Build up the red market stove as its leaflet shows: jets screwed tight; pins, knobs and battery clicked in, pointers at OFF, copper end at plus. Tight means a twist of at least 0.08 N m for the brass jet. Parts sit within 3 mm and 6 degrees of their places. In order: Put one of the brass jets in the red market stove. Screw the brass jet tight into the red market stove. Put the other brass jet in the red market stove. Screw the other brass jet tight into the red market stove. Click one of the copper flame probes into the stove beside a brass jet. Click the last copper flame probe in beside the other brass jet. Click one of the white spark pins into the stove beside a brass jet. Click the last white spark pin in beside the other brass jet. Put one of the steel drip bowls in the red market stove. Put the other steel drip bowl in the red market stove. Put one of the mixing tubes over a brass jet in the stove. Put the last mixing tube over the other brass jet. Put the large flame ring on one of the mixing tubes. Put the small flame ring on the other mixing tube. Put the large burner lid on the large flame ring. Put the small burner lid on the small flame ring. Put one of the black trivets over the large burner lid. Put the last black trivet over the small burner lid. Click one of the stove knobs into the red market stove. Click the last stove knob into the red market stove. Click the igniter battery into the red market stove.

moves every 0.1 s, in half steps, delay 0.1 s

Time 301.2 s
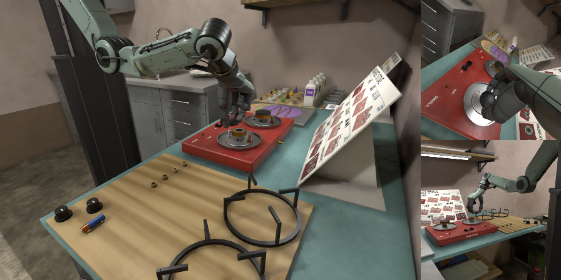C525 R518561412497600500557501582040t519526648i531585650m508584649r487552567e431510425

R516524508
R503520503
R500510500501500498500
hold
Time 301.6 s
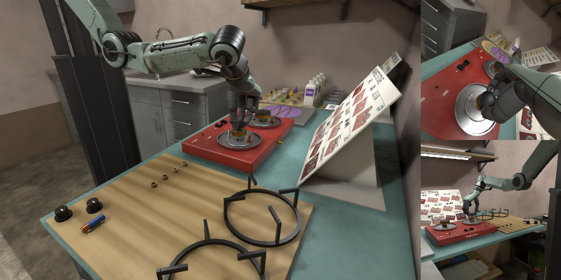C525 R523565414498600501554501584040t519526648i531585650m508584649r487552567e436507425

hold
hold
hold
R500504500
R499510502
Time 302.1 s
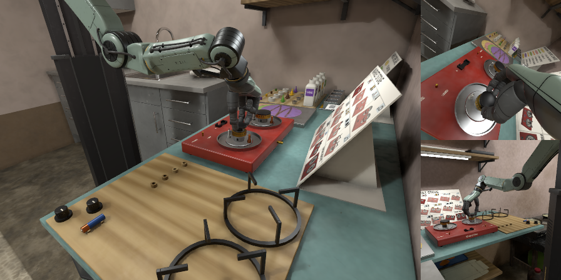C525 R523565414498600501554500584040t519526648i531585650m508584649r487552567e436507425

R499510502
R500510500
R500510500
R500510500
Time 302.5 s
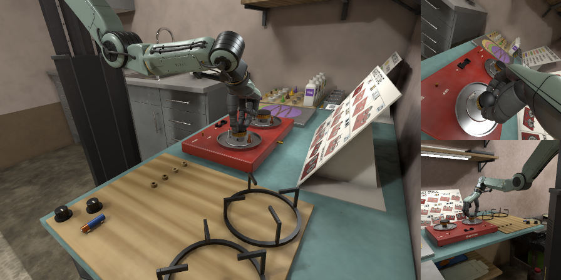C525 R523568414498600501554500584040t520526648i531586650m508584649r487552567e436507425

R500506500
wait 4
Rt501508499i499496500m500497500
Rt500499500i500499500m500499500
R500502500i500501500m500501500
hold
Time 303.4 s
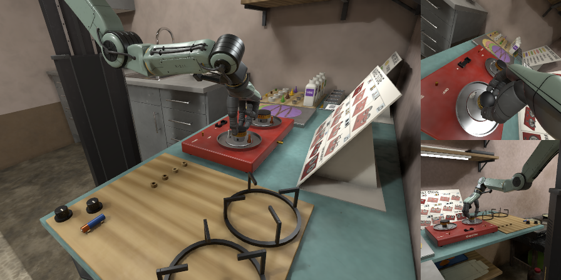C525 R523569414498600501554500584042t520524649i531586650m508585650r487552567e436507425

Rt500499500i500501500m500501500
Ri500501500m500502500
Rt500495500i500505500m500506500r500500501
Rt500494500i500508500m500508500r500498505
Rt500495500i500506500r500499506
